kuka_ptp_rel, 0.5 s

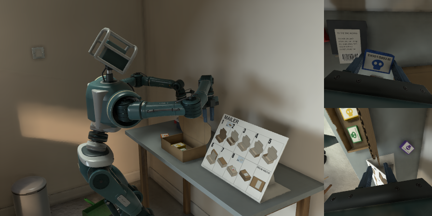R joints 95 38 -82 90 -90 104 -46, 505 -201 228, 2 -8 -100, 99 14 1, 33. L joints 90 40 -92 91 -97 76 45, 552 174 135, 22 -8 -97, -12 -99 5, 73. Torso joints 356. Base. Camera -341 -1704 811, 34 89 -29, 93 -37 -3

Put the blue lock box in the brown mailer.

R: PTP_REL {A1 0.06, A2 -0.01, A3 0.02, A4 -0.10, A5 0.05, A6 0.06, A7 -0.07}
L: PTP_REL {A1 2.69, A2 3.37, A3 -2.72, A4 29.99, A5 -7.20, A6 7.12, A7 35.87}
L: GRIP(67.6)
SET_torso({t1 -0.8})
